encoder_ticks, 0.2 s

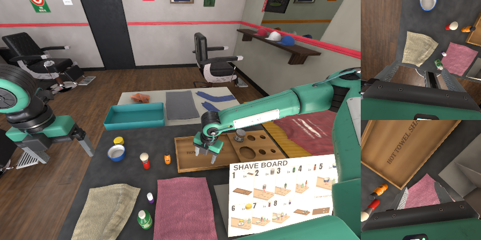R joints 104 44 -122 122 -94 66 -61, 473 -194 161, 1 -1 -100, -68 -73 0, 68. L joints 94 60 -73 129 105 -104 71, 421 255 370, 0 0 -100, 0 -100 0, 110. Torso joints 702. Base. Head -11 41. Camera 138 -15 701, 74 -14 -66, -19 -98 0
3228,2543,661,3431,977,2803,1358,68,3118,2732,1218,3519,3242,862,2860,110,702,0,0,2048,1927,2514

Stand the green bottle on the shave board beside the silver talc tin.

3220,2473,679,3461,970,2805,1465,68,3118,2733,1217,3520,3242,863,2860,110,702,0,0,2048,1927,2514
